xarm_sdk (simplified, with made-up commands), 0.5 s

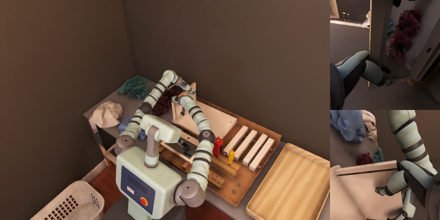R 629 259 197, 48 26 -84, -13 97 22, 34, tips 12 16 105, 18 63 105, 3 63 105. L 776 259 193, 57 -5 -82, 3 100 -4, 34, tips 13 -16 104, 18 -62 105, 3 -62 105. Base. Camera -332 -604 1373, 50 52 -69, 65 -75 -9
right.set_servo_cartesian([629.1, 258.7, 197.5, 165.4, 30.2, -179.6])
right.set_gripper_position(359)
right.move_thumb(12.2, 16.1, 104.7)
right.move_index(17.7, 62.8, 105.5)
right.move_middle(3.1, 62.7, 105.3)
left.set_servo_cartesian([775.9, 258.5, 193.1, -177.1, 34.8, 179.9])
left.set_gripper_position(359)
left.move_thumb(12.7, -15.7, 104.4)
left.move_index(17.9, -62.4, 105.3)
left.move_middle(3.5, -62.5, 105.1)
base.move(0.0, 0.0, 0.0)

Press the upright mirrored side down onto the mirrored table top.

right.set_servo_cartesian([625.2, 256.7, 202.7, 165.4, 30.1, -179.6])
right.set_gripper_position(360)
right.move_thumb(12.3, 15.7, 104.5)
right.move_index(17.8, 62.9, 105.6)
right.move_middle(2.4, 63.0, 105.2)
left.set_servo_cartesian([776.4, 259.1, 190.3, -176.9, 34.9, 179.8])
left.set_gripper_position(361)
left.move_thumb(12.9, -15.6, 104.4)
left.move_index(18.0, -62.4, 105.3)
left.move_middle(3.0, -62.6, 105.2)
base.move(0.1, -0.1, 0.0)
